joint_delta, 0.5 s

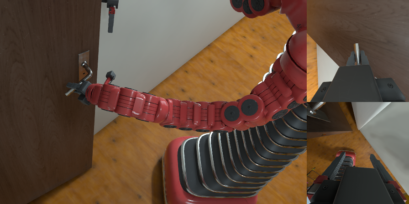R joints 59 35 -34 5 16 -38 14, 646 -230 1061, 0 0 -100, 0 -100 0, 80. L joints 20 15 -15 19 16 -30 66, 768 29 973, 55 -57 -62, 67 -15 73, 17. Torso joints 699. Camera 685 772 2009, -16 -55 -82, -99 4 17

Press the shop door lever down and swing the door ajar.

R503500498500499500500500 L576471533546633470228483
